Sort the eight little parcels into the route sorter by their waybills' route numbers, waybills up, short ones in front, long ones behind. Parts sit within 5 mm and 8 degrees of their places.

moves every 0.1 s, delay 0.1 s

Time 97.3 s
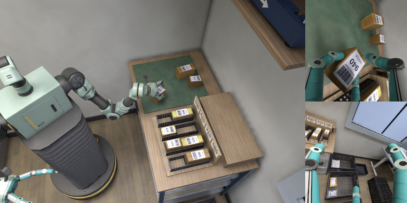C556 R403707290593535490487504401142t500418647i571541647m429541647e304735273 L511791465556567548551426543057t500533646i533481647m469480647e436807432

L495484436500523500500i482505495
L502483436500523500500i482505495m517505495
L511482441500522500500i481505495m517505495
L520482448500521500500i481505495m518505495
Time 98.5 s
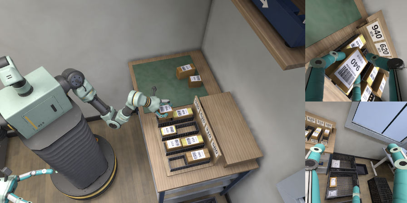C556 R403707290593535490487505401142t500418647i571541647m429541647e304735273 L521782428572567517565426514054t500533646i532483647m468484647e442802420

Li476504493m523503493
Lm524503493
Li475504492
Lm525504493
L499499502
L500501502499499500500i474504491m526504492
L500504503498499501500
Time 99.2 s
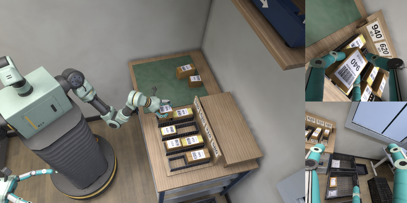C556 R403707290593535490487505401142t500418647i571541647m429541647e304735273 L521782428572567517565426515054t500533646i532483647m468483647e442802420

L500508502i473504491
L500512502m527504491
L500518501i472504491
L499522501m528504491
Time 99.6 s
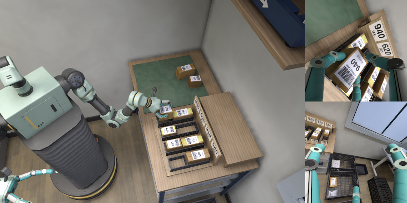C556 R403707290593535490487505401142t500418647i571541647m429541647e304735273 L521786428571568517566427516054t500533646i532483647m468483647e440804422

L499527501i471504490
L499529501m529504490
L499530501
L499528501i470504490m530504490
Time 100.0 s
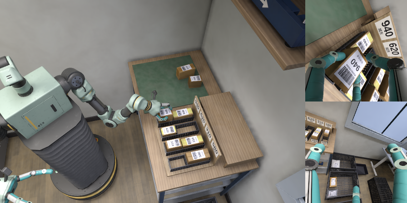C556 R403707290593535490487505401142t500418647i571541647m429541647e304735273 L521795428571568517566427516054t500533646i532483647m468483647e433808425

L499523501i470504489
L499519501t500505500i473502491m527501491
L499513501t500509500i477500492m523499492
L499509501i478499492m522498492
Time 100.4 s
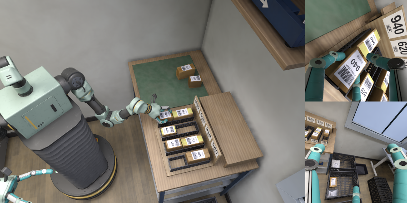C556 R403707290593535490487505401142t500418647i571541647m429541647e304735273 L521802428571568517566427516059t500538647i532482647m468481647e429810426

hold
Li479501493m521501493
Li480500493m520500494
Li480500494m519500494
Li481500494m518500494
Li482500495m517500495
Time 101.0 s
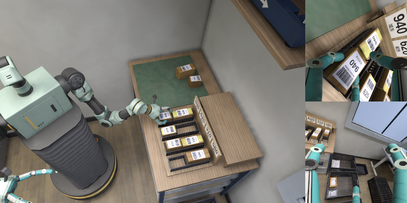C556 R403707290593535490487505401142t500418647i571541647m429541647e304735273 L521803428572568517566426516063t500542646i532480645m468480645e428810426

Lt500503500i485498496m514498496
Lt500506500i489496497m510496498
Li491495498m508495498
Li492494499m507495499
Li494494499m505495499
Li496494500m504495500
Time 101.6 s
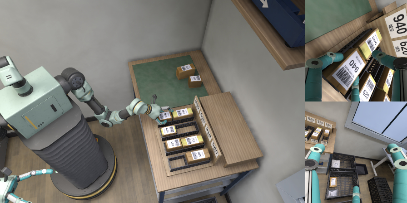C556 R403707290593535490487505401142t500418647i571541647m429541647e304735273 L521803428572568517566426516069t500548646i533478645m467477645e428810426

L499501500i497495500m502495500
Li498495500m501496501
Li499495500m500496501
Li500496500m499496500
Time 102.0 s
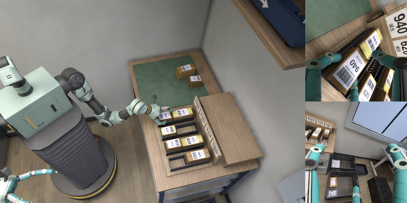C556 R403707290593535490487505401142t500418647i571541647m429541647e304735273 L521803428571568517566427516074t500548646i534473646m466473646e428810426

Li502499500m498497500
Li503501500m497499500
Li504501501m496500501
Li505503501m495500501
L500498501m495503500
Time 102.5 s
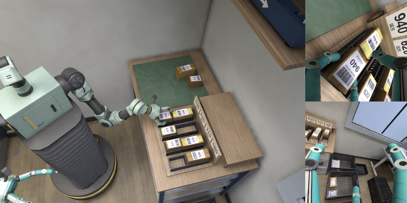C556 R403707290593535490487505401142t500418647i571541647m429541647e304735273 L521804428571568516566427516079t500548646i539473647m462471647e428810426

L500493501i503503500m496504500
L500487502
L501475505m499502500
L503466510
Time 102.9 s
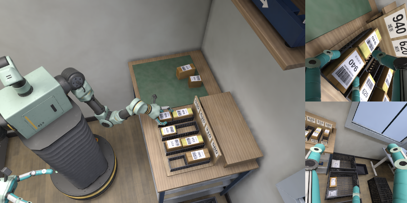C556 R403707290593535490487505401142t500418647i571541647m429541647e304735273 L521801428571568517566427516080t500548646i541476647m459475647e430810426

L510460525500499499500
L516461540
L522465554500498499500
L525469562500498499500
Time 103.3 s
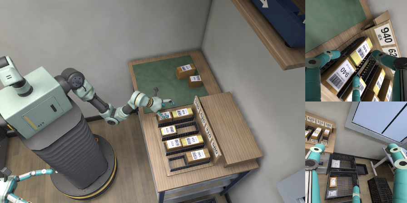C556 R403707290593535490487505401142t500418647i571541647m429541647e304735273 L525789438572567517565426517080t500548646i541476647m458476647e440805431

L526474566500498499500
L527477568500498499500
L527481569500498499500
L527484569500498498500
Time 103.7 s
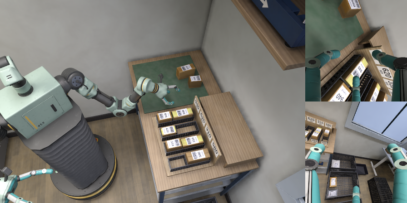C556 R403707290593535490487504401142t500418647i571541647m429541647e304735273 L534782458572567519564426518080t500548646i541476647m458476647e450799442

L528489570501497498500
L528493570
L528498570501497499500
L527502570
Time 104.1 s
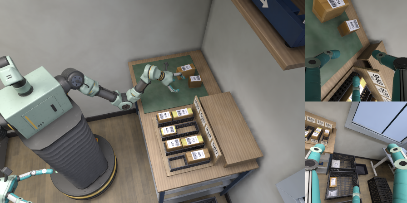C556 R403707290593535490487504401142t500418647i571541647m429541647e304735273 L543780480572566521563425519080t500548646i541476647m458476647e457792451

L527507569500497498500
L527510569
L527514568501497498500
L526516567
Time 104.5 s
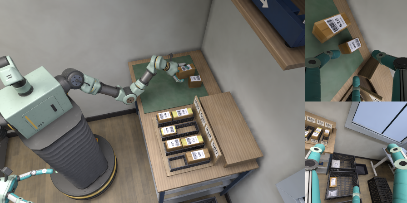C556 R403707291593535490487504401142t500418647i571541647m429541647e304735273 L552782502572565523562424521080t500548646i541476647m458476647e462785457

L525519565501497498500e521469514
L524519561e525463509
L521518552501498498500e526461504
L517516541e521464507
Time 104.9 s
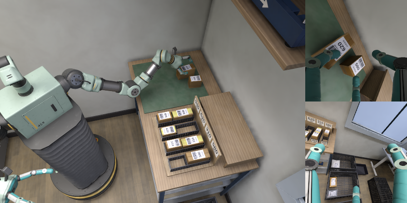C556 R403707291593535490487504401142t500418647i571541647m429541647e304735273 L560789522573564525560423522080t500548646i541476647m458476647e469775462

L511513529e514473507
L507509519e508481506
L503505510501499500500
R498499500
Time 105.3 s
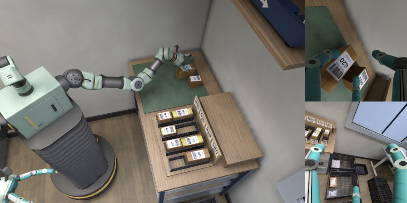C556 R403707291593535490487504401142t500418647i571541647m429541647e304735273 L563793530573563526559423522080t500548646i541476647m458476647e473767464

hold
hold
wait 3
L498502500
L497507500i499500500
